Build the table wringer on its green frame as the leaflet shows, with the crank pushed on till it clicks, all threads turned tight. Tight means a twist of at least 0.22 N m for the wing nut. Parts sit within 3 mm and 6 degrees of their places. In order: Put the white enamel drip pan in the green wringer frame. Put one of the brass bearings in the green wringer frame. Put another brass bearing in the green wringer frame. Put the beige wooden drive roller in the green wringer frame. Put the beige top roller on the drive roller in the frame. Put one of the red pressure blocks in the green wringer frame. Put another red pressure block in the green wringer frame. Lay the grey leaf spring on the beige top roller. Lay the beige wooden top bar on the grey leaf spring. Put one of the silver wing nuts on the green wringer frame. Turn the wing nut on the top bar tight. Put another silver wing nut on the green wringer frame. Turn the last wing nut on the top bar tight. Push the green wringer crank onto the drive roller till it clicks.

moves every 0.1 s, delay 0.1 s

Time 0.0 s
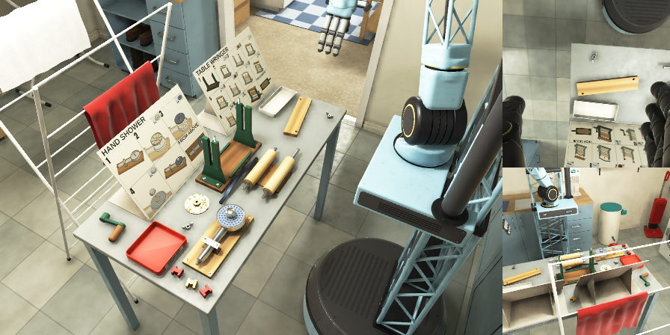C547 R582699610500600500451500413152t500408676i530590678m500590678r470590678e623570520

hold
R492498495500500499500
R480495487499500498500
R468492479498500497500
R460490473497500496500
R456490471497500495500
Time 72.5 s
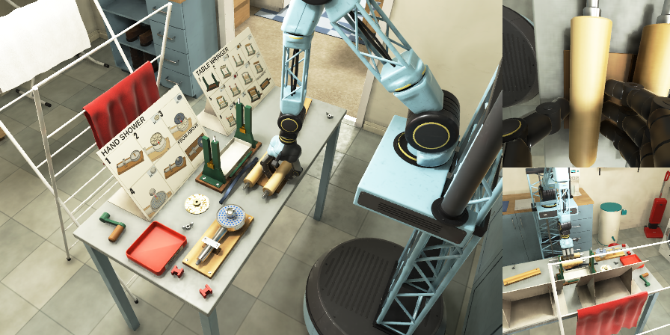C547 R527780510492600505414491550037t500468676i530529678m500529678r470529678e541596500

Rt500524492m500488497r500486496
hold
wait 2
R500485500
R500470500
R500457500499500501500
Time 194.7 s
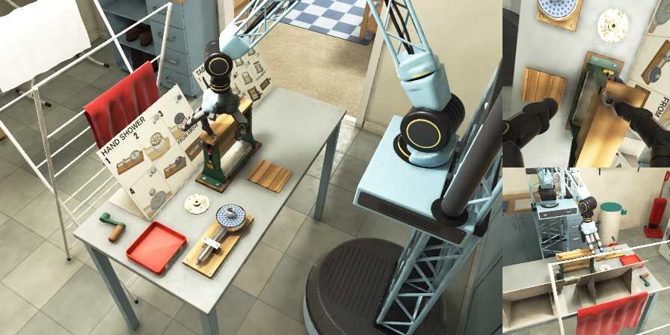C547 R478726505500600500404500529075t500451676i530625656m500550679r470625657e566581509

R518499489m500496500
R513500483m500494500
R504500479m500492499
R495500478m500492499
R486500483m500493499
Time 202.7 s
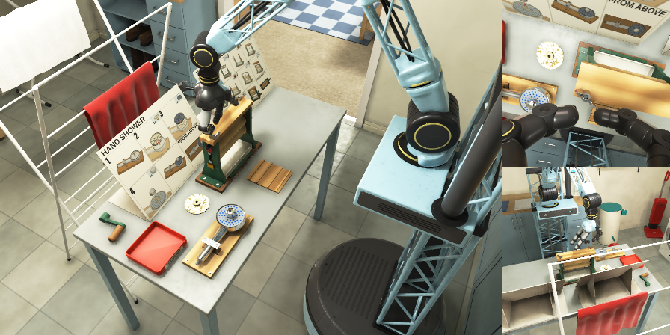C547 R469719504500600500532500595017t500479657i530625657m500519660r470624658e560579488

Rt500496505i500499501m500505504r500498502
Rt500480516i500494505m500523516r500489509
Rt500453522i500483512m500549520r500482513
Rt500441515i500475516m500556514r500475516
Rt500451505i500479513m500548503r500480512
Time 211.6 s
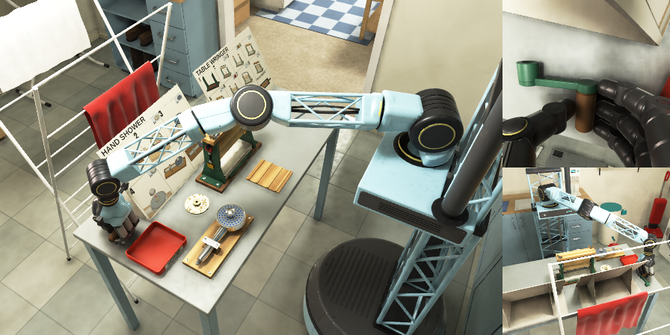C547 R388783446488599504593512466021t500477676i530521678m500521678r470521678e501680478

Rt500528487i500485495m500484495r500485495
Rm500484494r500484494
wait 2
R500487500
R500471500
R500455501
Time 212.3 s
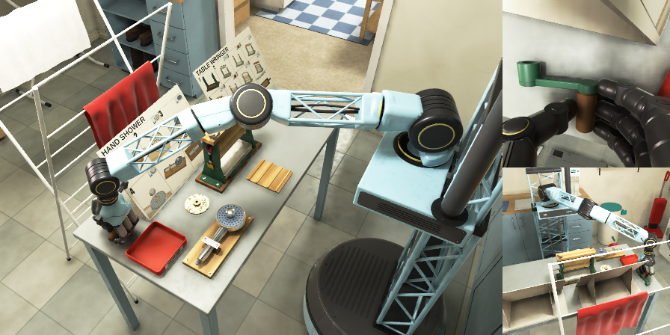C547 R388777445488599504593512466019t500478675i530521678m500521678r470520678e501676479

R500447501
R499443501e504470505
R500443500e503474503
R500443500
R500444500
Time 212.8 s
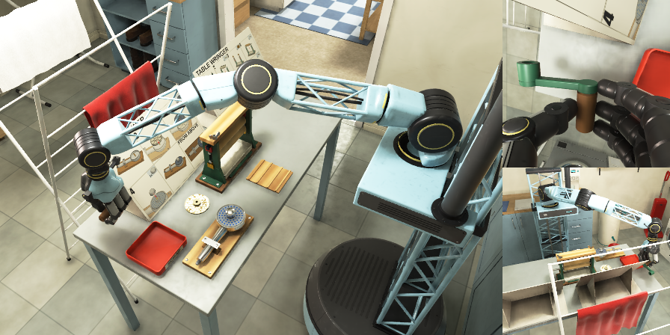C547 R388751446488599504593512466019t500478675i530521678m500521678r470520678e503663482

R500443500
R501444501500501499500
R505446507500504499500
R511450515499507500500
R518460527498512500500e515466531
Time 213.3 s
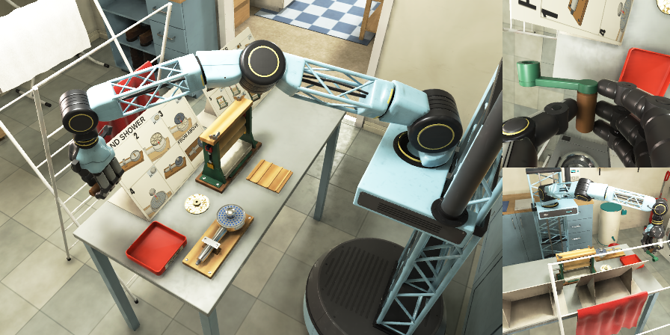C547 R389721447489599504592512463019t500478675i530521678m500521678r470520678e506648481

R525473536498516499500e519468540
R527486539497519499500
R528492539497519499500
R529494540497519499500
R528495541497519499500
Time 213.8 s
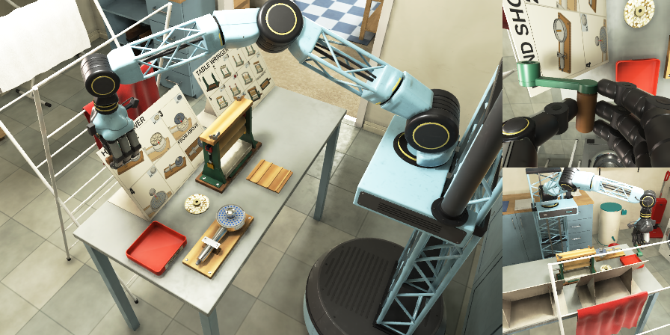C547 R403710466490599503576510435019t500478675i530521678m500521678r470520678e517630500

R528495541498519498500e524479531
R529495540498519498500e524481529
R528495539498519499500
R529495539498519498500
R528494539498519498500
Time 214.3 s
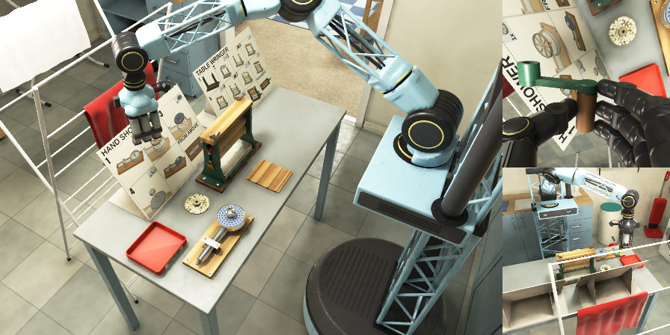C547 R418708488492600502548506412019t500478675i530521678m500521678r470520678e531617517

R528494539498519498500
R528494540498519499500
R528494540498519499500e526484518
R528494539499519498500e525486517
R527494539499518498500
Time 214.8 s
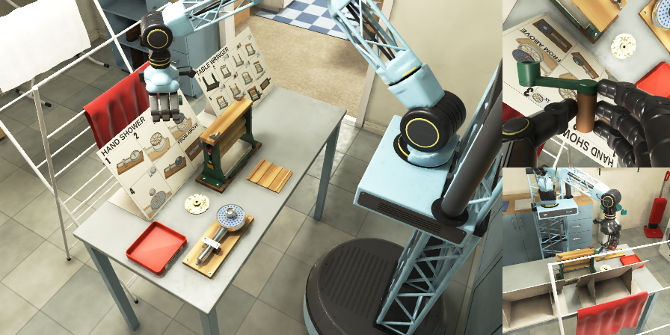C547 R433706509494600500513501401019t500478675i530521678m500521678r470520678e546607527

R528494539499518498500
R528495539499519498500
R528494539499519498500
R528495539499519498500
R528494539499519498500
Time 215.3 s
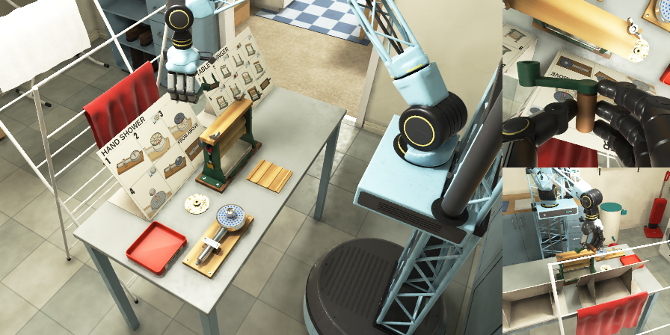C547 R449703530497600500478499402019t500478675i530521678m500521678r470520678e560599533

R528495539499519498500
R528494538499519498500e521492508
R528494539500519498500e520493507
R528495539500519498500
R528495539500518498500
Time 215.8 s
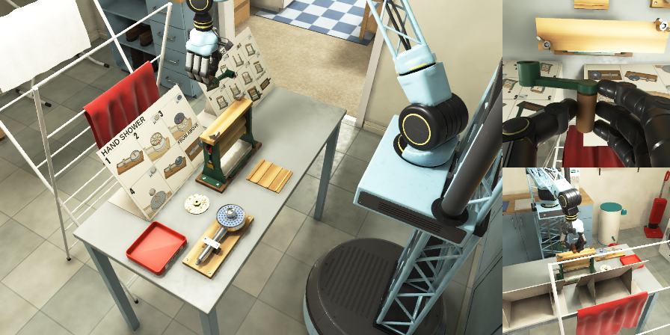C547 R466700554499600499441499419019t500478675i530521678m500521678r470520678e574592537

R527494539500518498500
R528494539500519498500
R528495539500519498500
R528495538500519498500
R527497537500519497500
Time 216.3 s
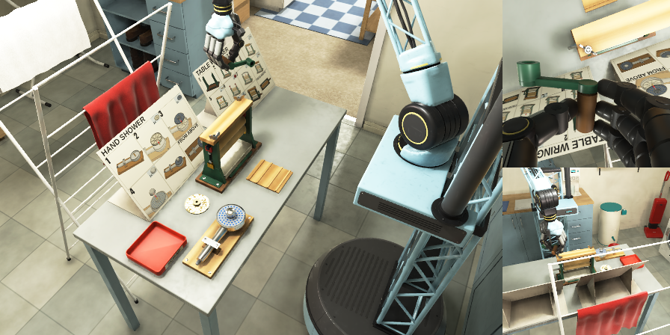C547 R479698573501600498419500442019t500478675i530521678m500521678r470520678e580590538

R525501534500519497500e509502508
R520509529501519498500
R516517523501519498500
R510526514501518498500
R506535509501518498500
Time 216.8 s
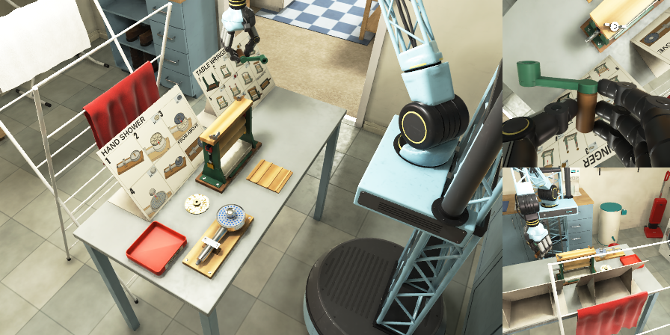C547 R490703588504600497403503475019t500478675i530521678m500521678r470520678e584591542

R503542504501519498500
R501545501501519498500
R500547499501518498500
R500547499501518498500
R500547500501519498500
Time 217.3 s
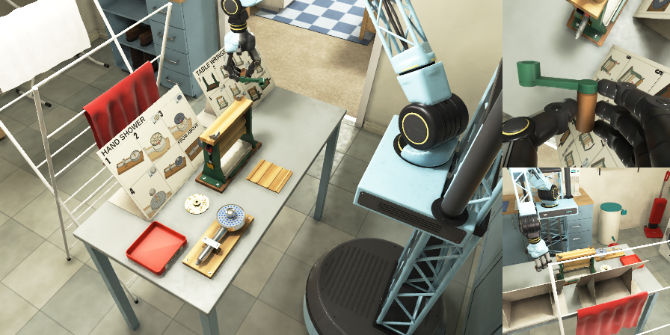C547 R492727590507600496401507510019t500478675i530521678m500521678r470520678e576598546

R500546500502519498500e482521509
R500546499502518498500e482522508
R501543500501517498500
R500534500501514499500i500484494
R500523500501510499500
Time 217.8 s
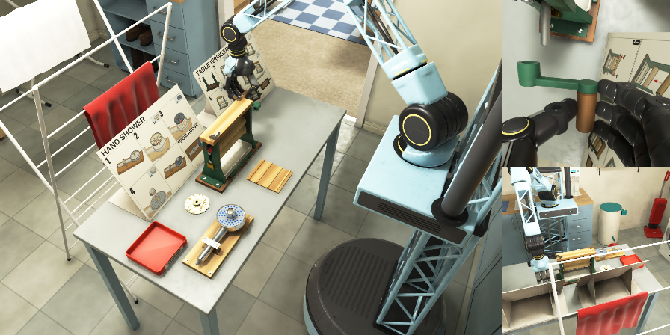C547 R492752590510599495410511543019t500478675i530521678m500521678r470520678e565610550

R500512499501505500500
R500505500501502500500
R501501500
R500500500
hold
hold
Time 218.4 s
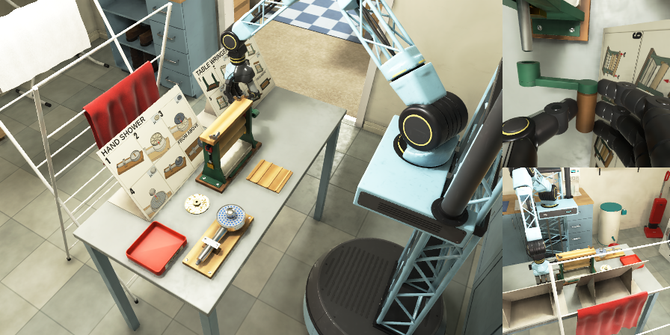C547 R492757590510599496414511549019t500478675i530521678m500521678r470520678e562614550

R498499496499500500500
R496499493
R495499493499500501500
R496499494
R497499495
